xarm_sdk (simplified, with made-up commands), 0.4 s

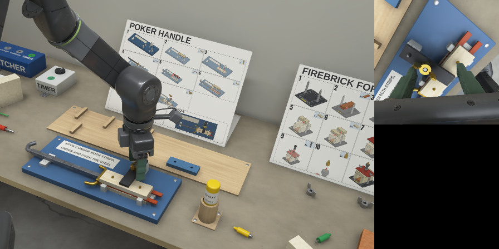R 252 -414 84, -1 0 -100, -99 -11 1, 64. Base. Camera -494 -298 772, 77 -24 -59, -23 -97 10
arm.set_servo_cartesian([251.9, -414.0, 84.2, 179.7, 0.3, -83.6])
arm.set_gripper_position(496)
base.move(0.0, 0.0, 0.0)

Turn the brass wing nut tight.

arm.set_servo_cartesian([230.9, -444.0, 83.9, 180.2, 0.1, -69.5])
arm.set_gripper_position(497)
base.move(0.2, 0.1, 0.0)
